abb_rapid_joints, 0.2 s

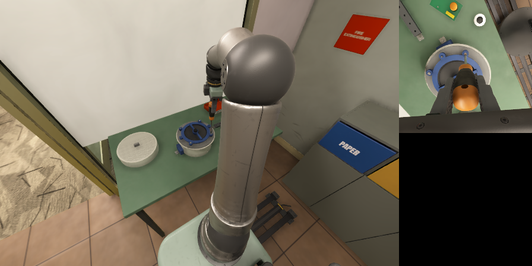R joints 36 13 8 99 -2 68 87, 451 -225 302, 0 0 -100, -92 40 0, 31. Torso joints 511. Base. Camera 2 110 723, 59 -34 -73, -50 -86 0
MoveAbsJ [35.5,12.8,8.0,99.1,-1.8,68.4,86.7], vmax, fine, tool0;
g_MoveTo 30.9;
Set_torso [511.5];
Set_base [0.0,0.0,0.0];

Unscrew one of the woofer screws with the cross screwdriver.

MoveAbsJ [32.2,12.9,4.0,99.5,-0.8,67.7,113.0], vmax, fine, tool0;
g_MoveTo 21.2;
